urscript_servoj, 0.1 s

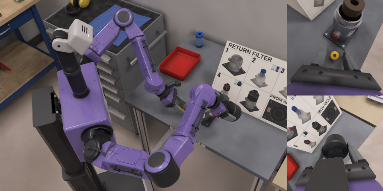R joints 124 47 65 105 63 71 -131, 611 -178 216, 61 7 -79, -8 -99 -15, 76. L joints 119 27 46 125 30 51 84, 483 37 34, 57 -28 -77, -44 -90 0, 52. Torso joints 769. Base. Camera 183 -886 1269, 8 65 -75, 96 -26 -11
servoj([2.1690, 0.8184, 1.1302, 1.8311, 1.0928, 1.2420, -2.2892]) # right
rq_move(48) # right
servoj([2.0744, 0.4785, 0.8098, 2.1872, 0.5241, 0.8828, 1.4617]) # left
rq_move(115) # left
set_torso([0.769])
set_base([0.000, 0.000, 0.0000])

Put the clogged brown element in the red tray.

servoj([2.1714, 0.8202, 1.1304, 1.8345, 1.0916, 1.2434, -2.2881]) # right
rq_move(74) # right
servoj([2.1283, 0.4909, 0.8218, 2.2047, 0.5978, 0.8754, 1.4238]) # left
set_base([0.000, 0.000, 0.0002])
